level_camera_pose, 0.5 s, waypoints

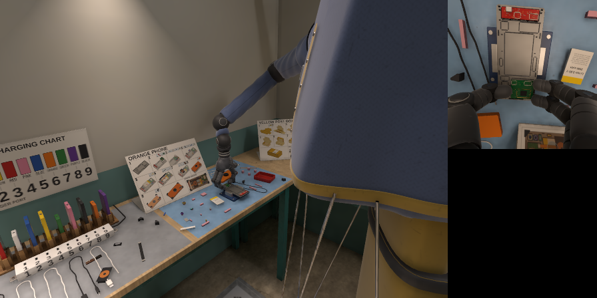R -20 638 1197, 0 100 -1, -72 0 -69, 34, tips 0 -29 159, 15 27 160, -15 27 160. Base. Camera 676, -2 33 94, 100 5 0
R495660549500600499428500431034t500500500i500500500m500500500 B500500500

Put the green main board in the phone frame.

R495660549500600499428499431019t500503499i500498499m500497499
